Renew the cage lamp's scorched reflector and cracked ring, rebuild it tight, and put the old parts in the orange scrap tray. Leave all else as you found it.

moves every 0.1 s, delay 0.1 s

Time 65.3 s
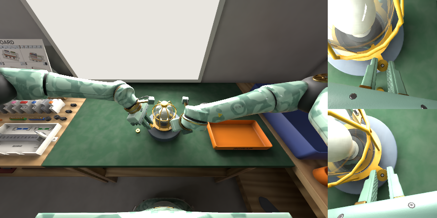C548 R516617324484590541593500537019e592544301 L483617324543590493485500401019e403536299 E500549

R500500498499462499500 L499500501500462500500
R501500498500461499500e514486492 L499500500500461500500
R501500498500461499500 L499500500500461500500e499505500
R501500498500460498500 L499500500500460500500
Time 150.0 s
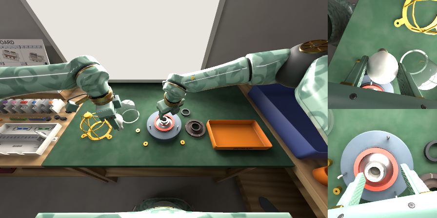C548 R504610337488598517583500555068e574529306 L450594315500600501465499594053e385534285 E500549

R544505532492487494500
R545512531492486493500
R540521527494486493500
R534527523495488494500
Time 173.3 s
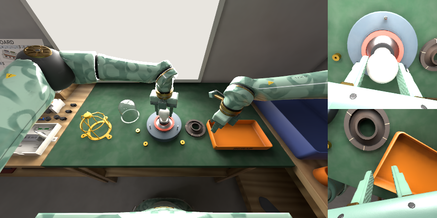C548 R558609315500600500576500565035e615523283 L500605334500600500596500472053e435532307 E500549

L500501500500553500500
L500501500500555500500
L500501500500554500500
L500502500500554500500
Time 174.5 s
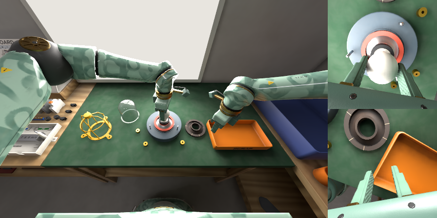C548 R558609315500600500576500565035e615523283 L500606333500600500466500406055e437528307 E500549

L500501501500557500500
L501501500500556500500
L501501500500553500500
L500501500500535501500
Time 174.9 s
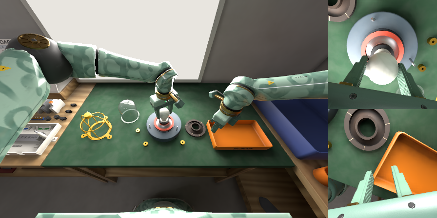C548 R558609315500600500576500565035e615523283 L500606334500600500408500460055e437527307 E500549

L500500500500516500500
L501500500500506500500
hold
L501500499500502500504
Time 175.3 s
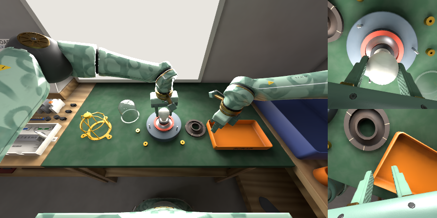C548 R558609315500600500576500565035e615523283 L500606334500600500401500488053e438526306 E500549

L501499499
L501497499500502500515
hold
hold
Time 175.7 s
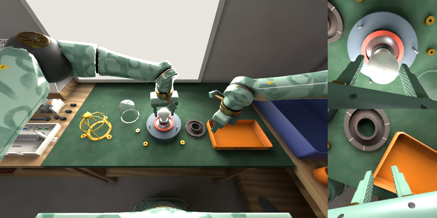C548 R558609315500600500576500565035e615523283 L500606333500600500401500490068e438526306 E500549

hold
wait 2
L500487500
L498476500
L491472502500501500500
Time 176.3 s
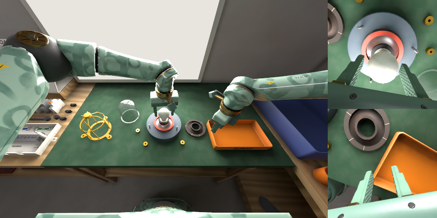C548 R558609315500600500576500565035e615523283 L500604333500600500400500490068e438524306 E500549

L483473506500501500540
L468477511500502500540
L455483515500503500531
L449489516500504500500
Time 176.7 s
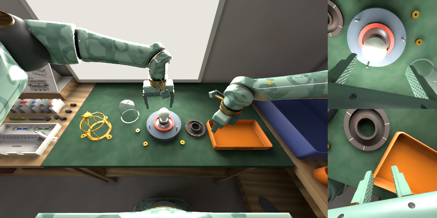C548 R558609315500600500576500565035e615523283 L492592336500600500400500492108e430517304 E500549

L447494517500505500500
L447499518500505501500
L448504517500504501500
L450512516500503500500
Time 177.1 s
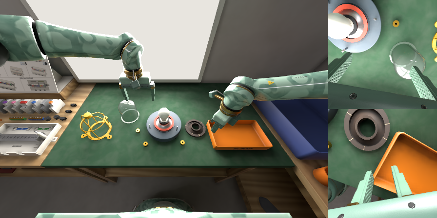C548 R558609315500600500576500565035e615523283 L469589344500600500400500499110e415516300 E500549

L456519514500503500500
L471521509500502501500
L486519504500501501500
L496512501
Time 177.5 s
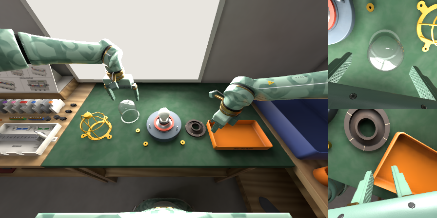C548 R558609315500600500576500565035e615523283 L450598350500600500400500504110e406522298 E500549

hold
hold
hold
L500512500
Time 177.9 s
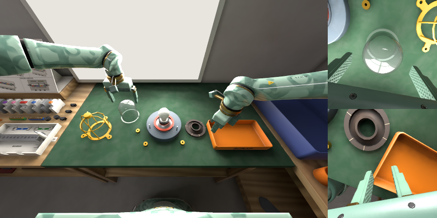C548 R558609315500600500576500565035e615523283 L450600351500600500400500504110e405522298 E500549

L499525500
L499530500
L500531499
L500528499
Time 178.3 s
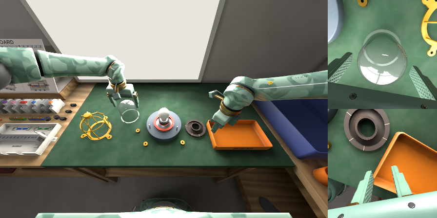C548 R558609315500600500576500565035e615523283 L450612351500600500400500504110e406530300 E500549

L500523499
L500512500
hold
L500499499
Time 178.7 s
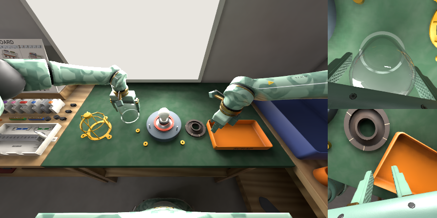C548 R558609315500600500576500565035e615523283 L450619351500600500400500504110e407533300 E500549

L500499499500500500494
hold
L500500499500500500494
hold
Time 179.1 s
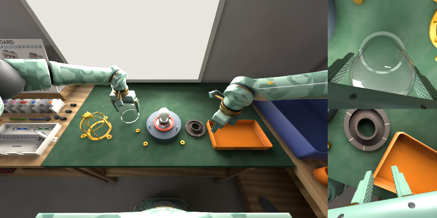C548 R558609315500600500576500565035e615523283 L450619351500600500400500504097e407533300 E500549

L500499499500500500494
hold
L500499500500500500494
hold
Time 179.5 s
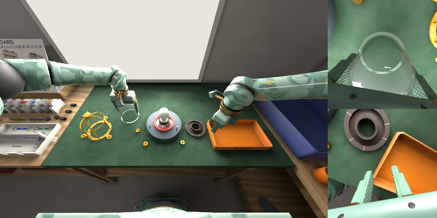C548 R558609315500600500576500565035e615523283 L450619351500600500400500504093e407533300 E500549

hold
hold
L501486499
L503471499
L511456496
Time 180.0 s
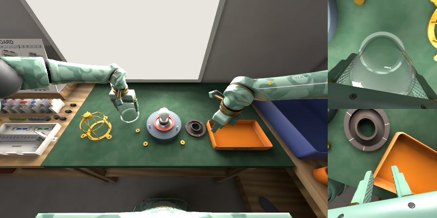C549 R558609315500600500576500565035e615523283 L450613351500600500400500504093e407530300 E500549

L520448493
L530448490
L538453487
L543458485
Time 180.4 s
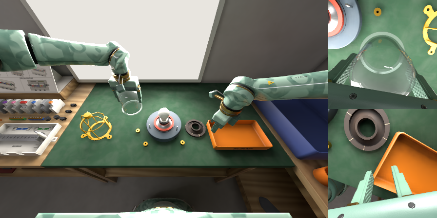C548 R558609315500600500576500565035e615523283 L462592347500600500400500504093e411518299 E500549

L547463483
L550470482
L553477482
L553487482
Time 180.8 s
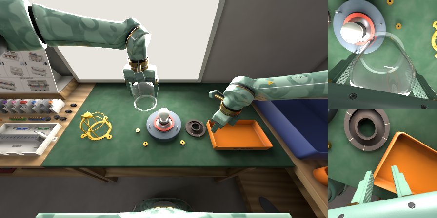C548 R558609315500600500576500565035e615523283 L481579340499600500400499504093e421511300 E500549

L549500483
L534518488
L516534493
L504543498
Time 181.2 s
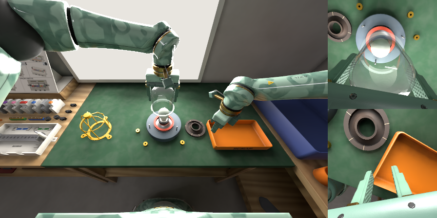C548 R558609315500600500576500565035e614523283 L499583334499600500400499504093e435512303 E500549

L500547499
L499542499
L499533499
L499523499
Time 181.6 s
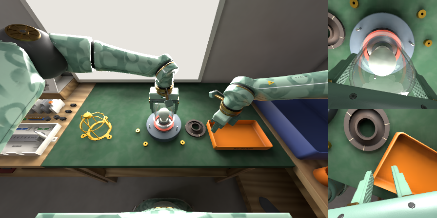C548 R558609315500600500576500565035e615523283 L500602333500600500400500504093e437523306 E500549

L499514500
L499506500
L500502499500500500516
hold
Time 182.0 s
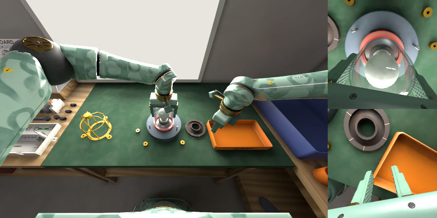C548 R558609315500600500576500565035e615523283 L500608334500600500400500504104e438528307 E500549

hold
hold
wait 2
L500486499
L500472500
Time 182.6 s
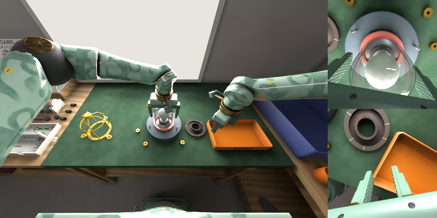C548 R558609315500600500576500565035e615523283 L500608333500600500400500504109e438528307 E500549

L500463500
L498459499
L488461499
L476468498
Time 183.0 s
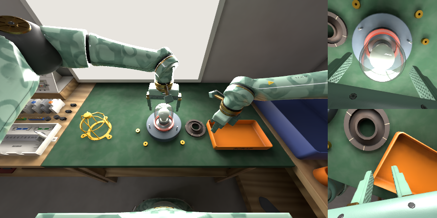C548 R558609315500600500576500565035e615523283 L499591333500600500400500504109e434516304 E500549

L461477497
L448485496500500500460
L442492495500500500460e449489482
L440496495500500500460
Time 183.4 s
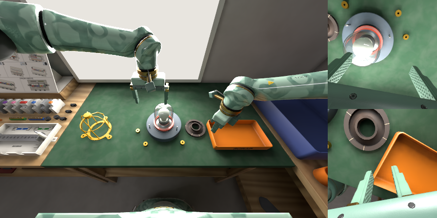C548 R558609315500600500576500565035e615523283 L483583332500600500400500504099e420511300 E500549

L440500495499500501481
L440503495499500501500
L440504496
L440506496
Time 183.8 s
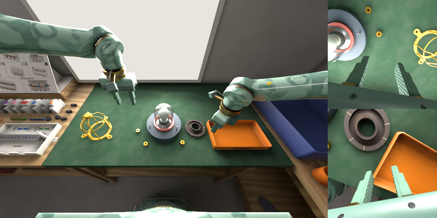C548 R558610316500600500576500565035e615524283 L454583331501600500400501504050e395511287 E500549

L440508495
L441510495
L442513496
L446516496
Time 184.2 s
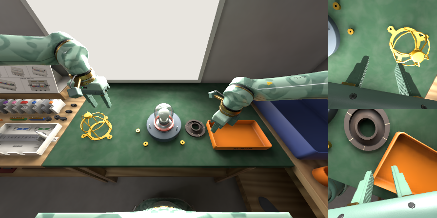C548 R558610316500600500576500565035e615524283 L431586329501600500400501504050e383514278 E500549

L459518497e482519483
L475517498
L488511499
L496503499
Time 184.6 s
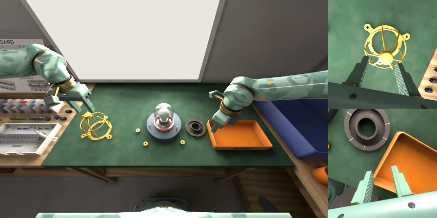C548 R558609315500600500576500565035e615523283 L414593328501600500400501504050e374521269 E500549

L499500499
hold
hold
hold
hold
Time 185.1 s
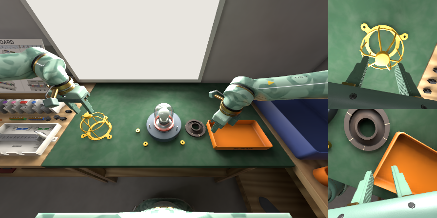C548 R558609315500600500576500565035e615523283 L413594328500600500400500504050e374521269 E500549

L500500500
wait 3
L501506499
L501512498
L500513498
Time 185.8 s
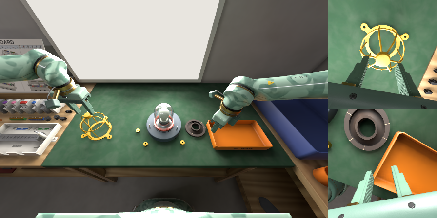C548 R558609315500600500576500565035e615523283 L413596328500600500400500504050e374522269 E500549

L500510499
L500506499
hold
hold
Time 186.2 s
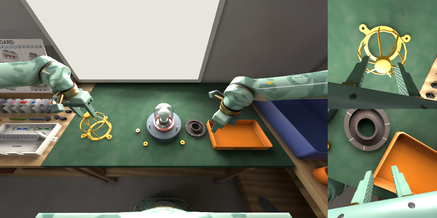C548 R558609315500600500576500565035e615523283 L413600327500600500400500504050e374524270 E500549

L500499500500500500460
L500500500500500500460
L500500500500500500460
L500500499500500500490
L500500499500500500490
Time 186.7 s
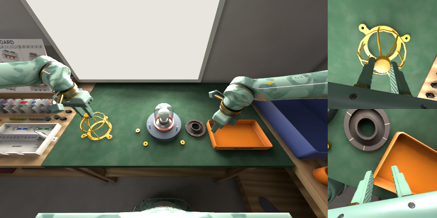C548 R558609315500600500576500565035e615523283 L413600327500600500400500504028e374524270 E500549

L500500499500500500490
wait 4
L503487500
L508474501
L521463502
L533458502
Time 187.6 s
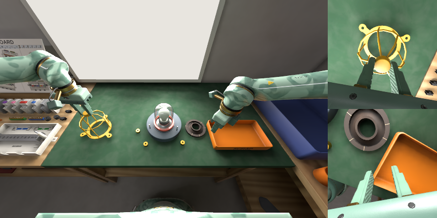C548 R558609315500600500576500565035e615523283 L415592328500600500400500504028e376520271 E500549

L541457503
L545460503
L548463503500501499500
L549465504e531476519
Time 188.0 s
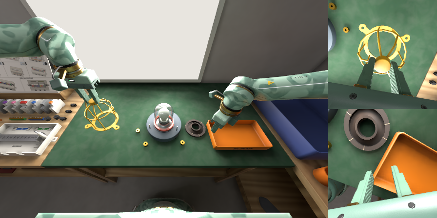C548 R558609315500600500576500565035e615523283 L434574329500600500400500505028e386510278 E500549

L550467504500501500500
L551469503
L552471504
L552472504
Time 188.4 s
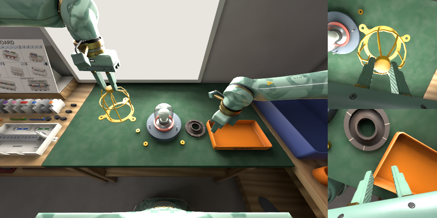C548 R558610316500600500576500565035e615524283 L453562331499600499400499506028e398503285 E500549

L553475504501501499500
L555478504
L556484504500501500500
L556492504
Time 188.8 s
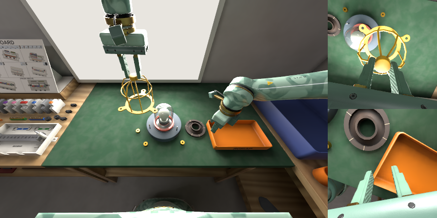C548 R558610315500600500576500565035e615524283 L477551332500600499400500507028e418497292 E500549

L548508503
L535523503
L518529502
L505530500
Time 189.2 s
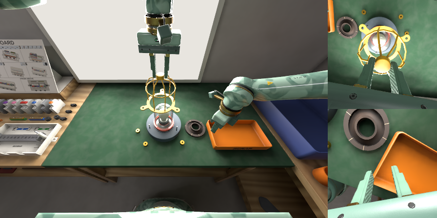C548 R558610315500600500576500565035e615524283 L499556334500600499400500507028e437501298 E500549

L499528500
L499525500
L499522499
L499520499
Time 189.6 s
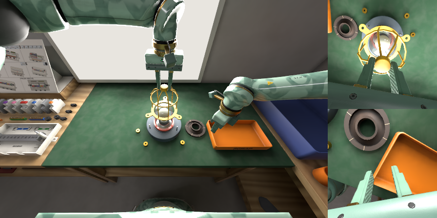C548 R558610315500600500576500565035e615524283 L500567334500600499400500507028e437506300 E500549

L499521499
L499522499
L500521499
L500519500
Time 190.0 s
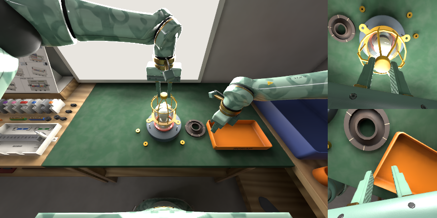C548 R558610315500600500576500565035e615524283 L500577334500600499400500507028e436511302 E500549

L500511499
L500503499
hold
hold
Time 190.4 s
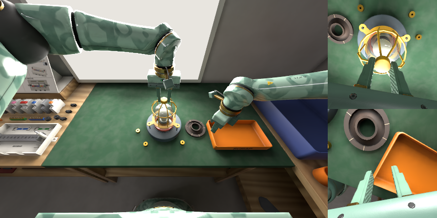C548 R558610315500600500576500565035e615524283 L500582334500600499400500507028e436514303 E500549

hold
L499499500501501500500
L499500499
L499501499
L500503499
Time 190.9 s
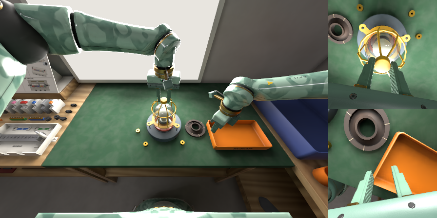C548 R558610315500600500576500565035e615524283 L500583334500600500400500508028e435514303 E500549

L500505499
L500506499
hold
hold
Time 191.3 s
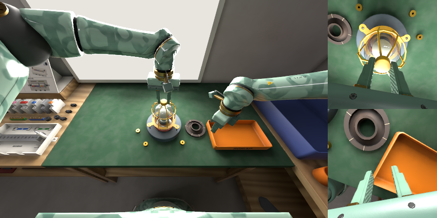C548 R558610315500600500576500565035e615524283 L500585334500600500400500508028e435515304 E500549

hold
hold
L500505500
L500510500
L500508499
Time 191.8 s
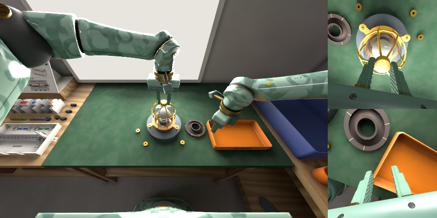C548 R558610315500600500576500565035e615524283 L500587334500600500400500508028e436516304 E500549

L500505499500500500522
hold
hold
hold
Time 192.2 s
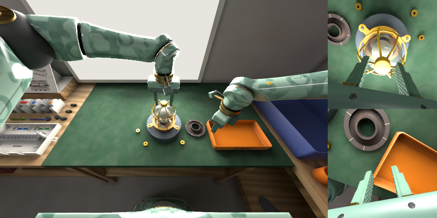C548 R558610316500600500576500565035e615524283 L500588334500600500400500508050e436517304 E500549

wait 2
L500499499
L500498499
hold
L500498499500500500460
L500499499500500500460
L500499500500500500460
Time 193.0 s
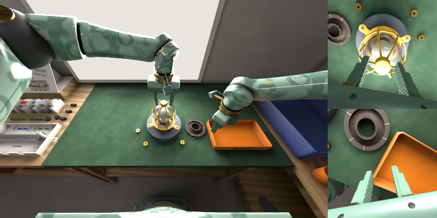C548 R558610315500600500576500565035e615524283 L500587334500600500400500508030e435516304 E500549

L500501500500500500490
L500499500500500500490
L499498499500500500490
L500497499
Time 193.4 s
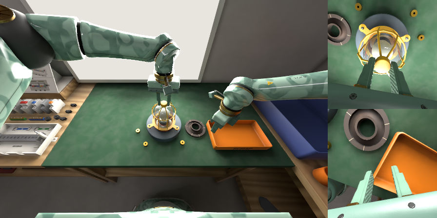C548 R558610315500600500576500565035e615524283 L500587334500600500400500508028e436517304 E500549

L500498499
L500499498
hold
hold
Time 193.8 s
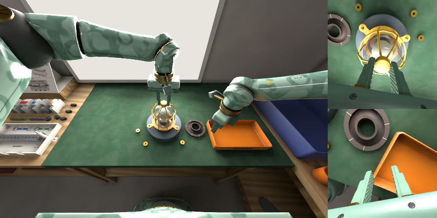C548 R558610315500600500576500565035e615524283 L500587334500600500400500508028e435516304 E500549

hold
hold
hold
L500498499
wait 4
L500500500
L500502500
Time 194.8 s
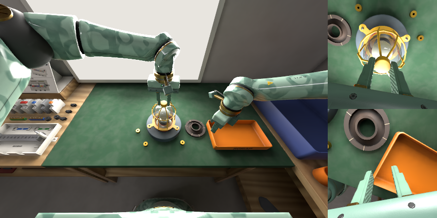C548 R558610315500600500576500565035e615524283 L500587333500600500400500508028e435516304 E500549

L500504499
hold
hold
hold
